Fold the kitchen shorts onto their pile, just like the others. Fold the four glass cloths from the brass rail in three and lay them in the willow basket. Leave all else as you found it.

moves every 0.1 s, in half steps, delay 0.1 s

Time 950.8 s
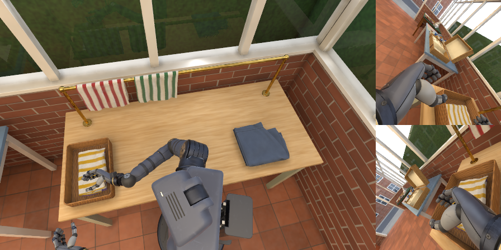C560 R379776320415518450451511586050t515514624i521579625m504579625r487580622l473582609e491781373 L367776269467518593593490535050t515485625i521421625m504421626r487420621l472418609e457764173

R500500502500500502500
hold
hold
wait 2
B500500498
B500500492
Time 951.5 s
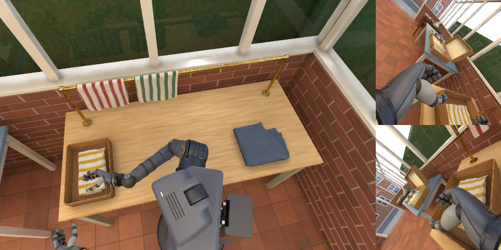C560 R379776320415517450451510586050t515514624i521579625m504579625r487580622l473582609e491782373 L367776269467518593593490535050t515485625i521421625m504421626r487420621l472418609e457765173

B500500483
B500500473
B500500464
L500498504 B500500455
R502500502 B500500448
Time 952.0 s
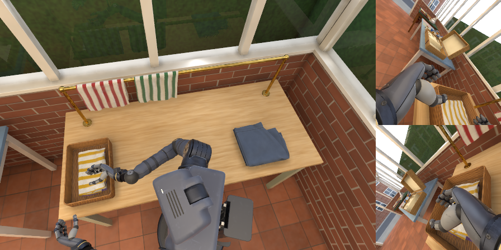C560 R385776335410517459460510591050t515514624i521579625m504579625r487580622l473582609e502782376 L367776286477518596596490525050t515485625i521421625m504421626r487420621l472418609e446764180

L500500502 B500500441
B500500435
R500498502 L500500502 B500500430
B500500426
B500500422
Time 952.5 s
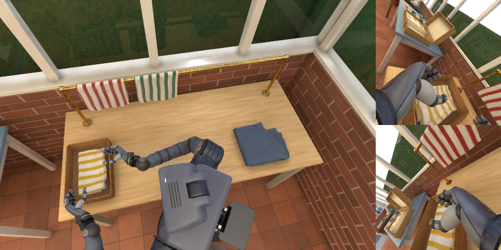C560 R401776363404517480481510598050t515514624i521579625m504579625r487580622l473582609e527781378 L373776319499518598599490503050t515485625i521421625m504421626r487420621l472418609e425765202

R502500502 B500500419
B500500417
B500500416
B500500417
B500500419
